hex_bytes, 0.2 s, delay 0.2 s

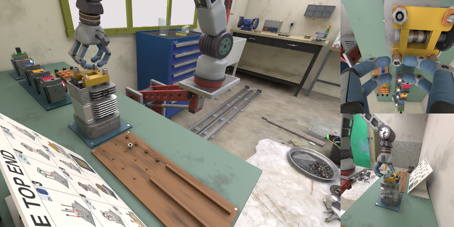R -274 211 635, -19 97 15, -60 1 -80, 21, tips 18 -19 131, 18 18 131, -18 18 130, -18 -18 130. Camera 445, 4 53 85, 100 -7 0

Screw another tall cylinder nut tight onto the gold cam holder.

80383280073E7F3566D59800800800800800800800800800800800800
